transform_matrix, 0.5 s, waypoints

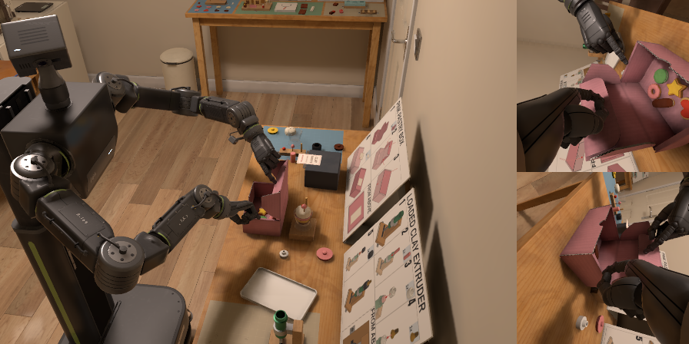R 544 -36 76, 57 -19 -80, 35 94 2, 0, tips 27 66 79, 24 93 102, 5 34 54, -8 32 49, -18 32 46. L 596 153 146, 64 5 -76, -16 98 -7, 0, tips 28 -66 79, 25 -92 102, 4 -34 54, -8 -31 50, -18 -32 45. Base. Camera 737 -993 1029, -14 78 -61, 99 14 -4
right matrix: -0.741 0.351 0.572 0.544 0.293 0.936 -0.195 -0.036 -0.604 0.023 -0.797 0.076; gripper: 0.000; thumb: 0.027 0.066 0.079; index: 0.024 0.093 0.102; middle: 0.005 0.034 0.054; ring: -0.008 0.032 0.049; little: -0.018 0.032 0.046
left matrix: -0.750 -0.160 0.642 0.596 -0.167 0.985 0.050 0.153 -0.641 -0.070 -0.765 0.146; gripper: 0.000; thumb: 0.028 -0.066 0.079; index: 0.025 -0.092 0.102; middle: 0.004 -0.034 0.054; ring: -0.008 -0.031 0.050; little: -0.018 -0.032 0.045
base: 0.000 0.000 0.000

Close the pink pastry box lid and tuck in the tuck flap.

right matrix: -0.747 0.351 0.565 0.544 0.281 0.936 -0.210 -0.036 -0.603 0.002 -0.798 0.076; index: 0.030 0.090 0.102; middle: 0.004 0.034 0.054
left matrix: -0.748 -0.163 0.644 0.576 -0.167 0.984 0.055 0.157 -0.643 -0.067 -0.763 0.165; index: 0.024 -0.091 0.102
